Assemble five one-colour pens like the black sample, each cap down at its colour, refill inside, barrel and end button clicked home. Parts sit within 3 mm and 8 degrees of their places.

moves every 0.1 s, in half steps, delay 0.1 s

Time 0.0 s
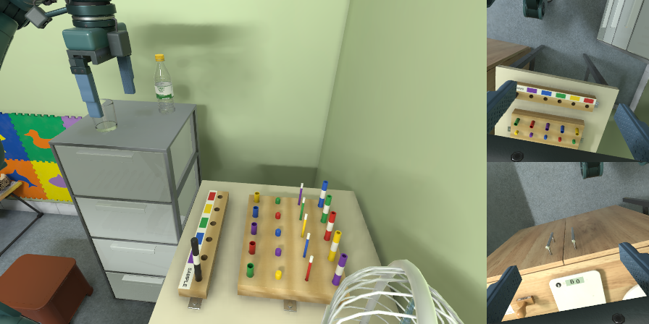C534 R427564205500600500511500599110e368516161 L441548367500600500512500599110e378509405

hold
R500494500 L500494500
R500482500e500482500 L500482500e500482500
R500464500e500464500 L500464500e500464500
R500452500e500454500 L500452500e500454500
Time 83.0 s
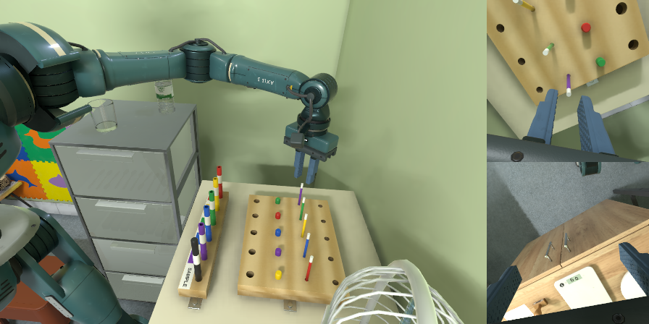C534 R423545224500600499536500593110e354498197 L538600381500600499429501571024e472540418

hold
L500516502
L500532502500500500490
L500532502
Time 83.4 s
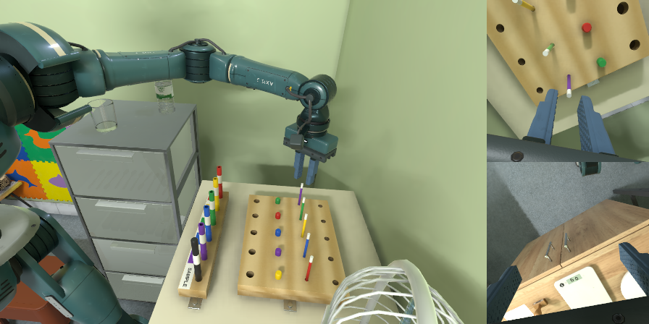C534 R423545224500600500536500593110e354498197 L538603381500600500429501571024e472541418

L500522500
hold
hold
hold
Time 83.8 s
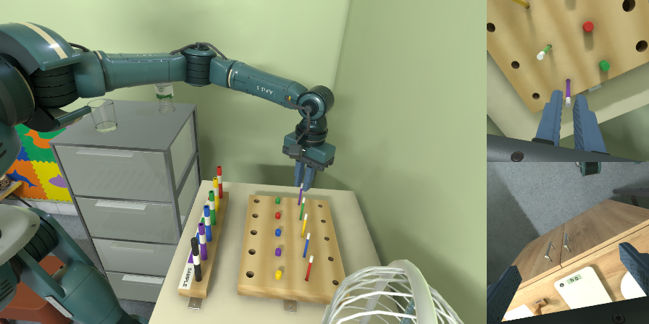C534 R423545224500600500536500593110e354498197 L538607382500600500430501571014e472542417

L500500500500500500486
hold
hold
hold
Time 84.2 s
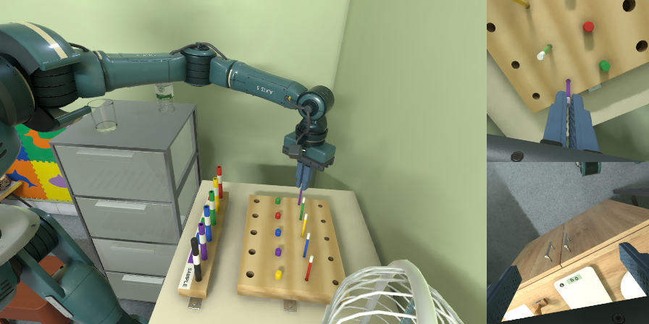C534 R423545224500600500536500593110e354498197 L538607382500600500430501571004e472542417

hold
hold
L500470500
L498440498
L484424487
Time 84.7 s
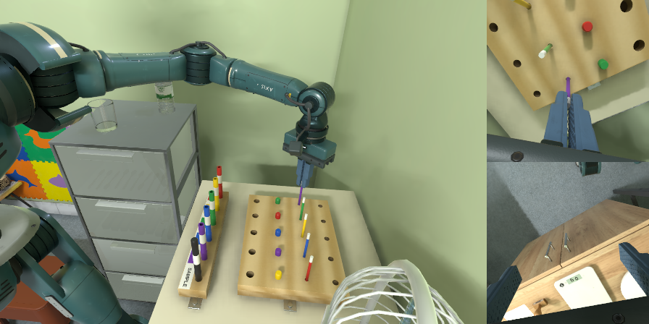C534 R423545224500600500536500593110e354498197 L538600381501600499430501571004e472540418

L464428474
L442438459
L425448446
L418454439
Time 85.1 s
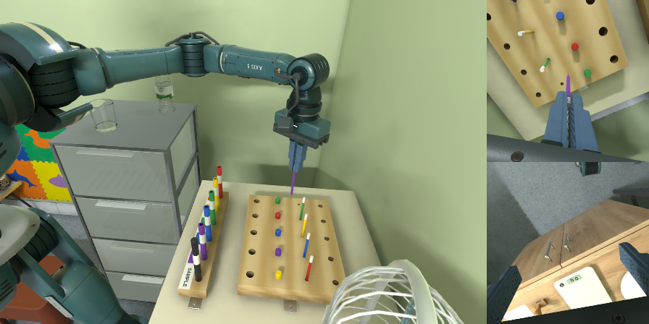C534 R423545224500600500536500593110e354498197 L527587373501600499430501571004e469537422

L416458438
L415460436
L415460436
L415458436e507480491
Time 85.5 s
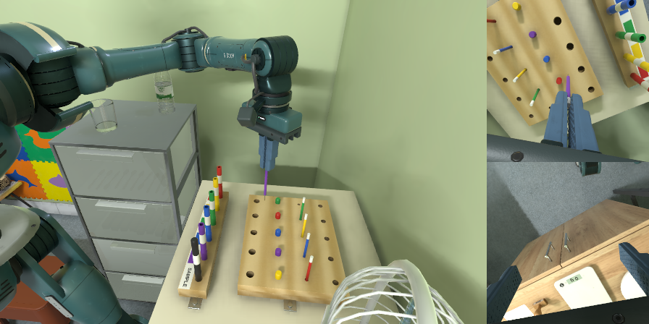C534 R423545224500600500536500593110e354498197 L509578360501600499429501571004e468535423

L417458437
L415460434
L417464437
L424476442
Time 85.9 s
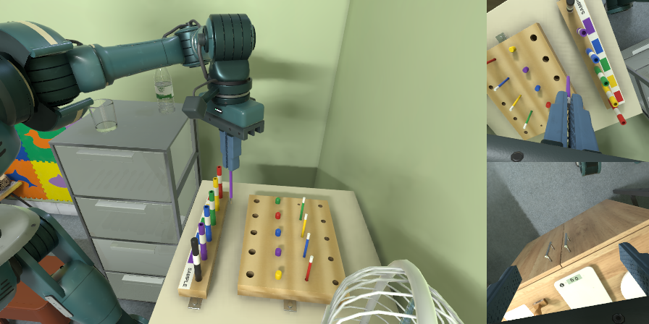C534 R423545224500600500536500593110e354497197 L491569347500600499429501571004e472531418

L435490449
L459512467
L482528485
L496524497
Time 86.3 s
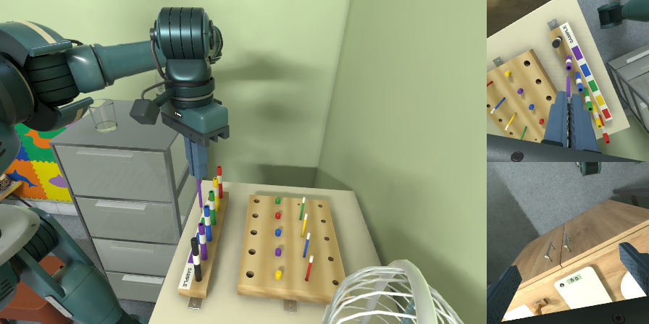C534 R423545224500600500536500593110e354497197 L481571339500600499429500571004e475530413

hold
L500500500
hold
L500502500
L500510500
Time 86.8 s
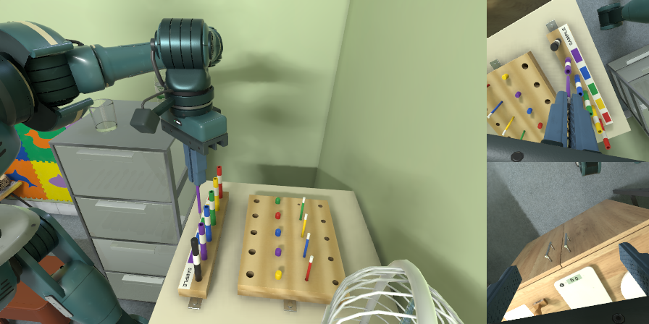C534 R423545224500600500536500593110e354497197 L482572339500600499429501571004e475531413

L500520500
L502526500
L502530500
L500542500
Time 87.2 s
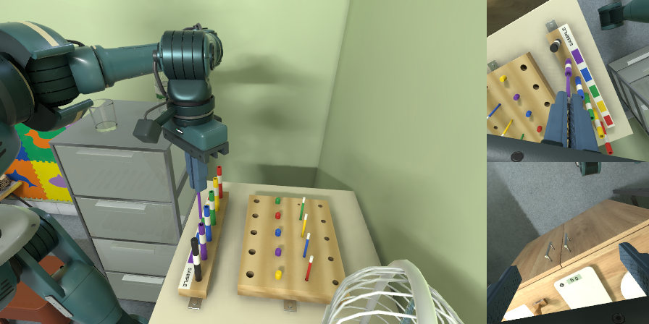C534 R423545224500600500536500593110e354497197 L482577339500600499429500571004e475533414

L500558500
L500574500e497520506
L500578500
L500562500
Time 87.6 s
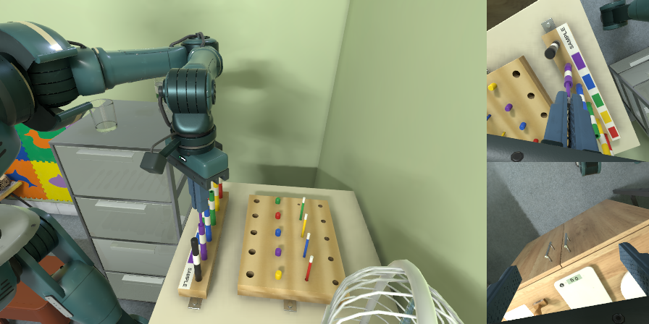C534 R423545224500600500536500593110e354498197 L482589339500600499430500571004e475536415

L500542500
L500522500
L500510500
L500504500
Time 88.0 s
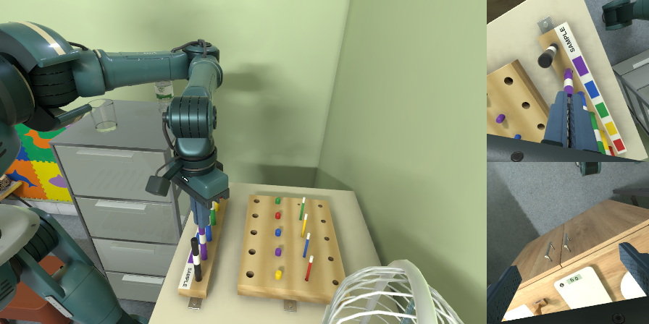C534 R423545224500600500536500593110e354498197 L482597339500600499430501571004e474540415

hold
hold
hold
L500500500500500498520
hold
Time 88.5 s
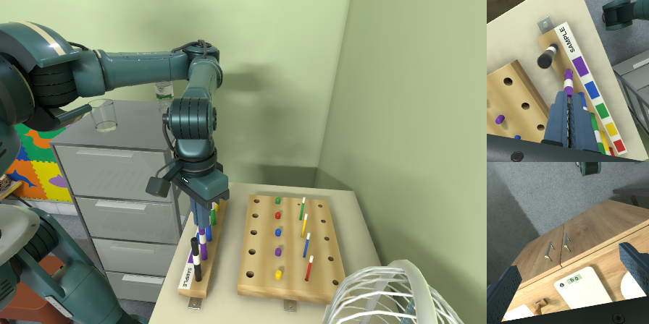C534 R423545224500600500536500593110e354498197 L482598339500600499429501571006e474540415

L500500500500500500500
hold
hold
hold
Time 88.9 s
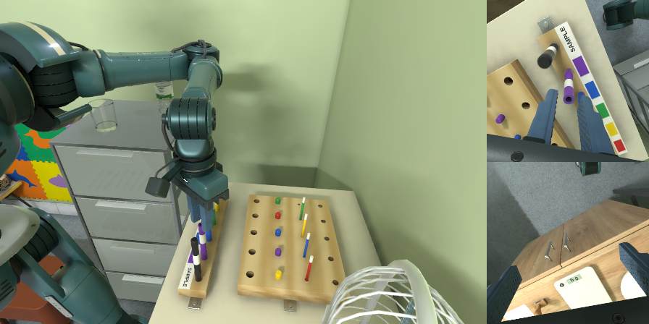C534 R423545224500600500536500593110e354498197 L482598339500600499429501571024e474540415

hold
L502496498
L518482499
L538468500
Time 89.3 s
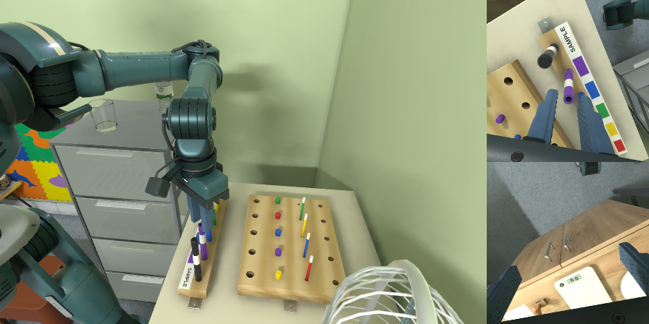C534 R423545224500600500536500593110e354498197 L482597339500600499430501571024e475540414

L570472503
L599484503
L613496501
L615502502
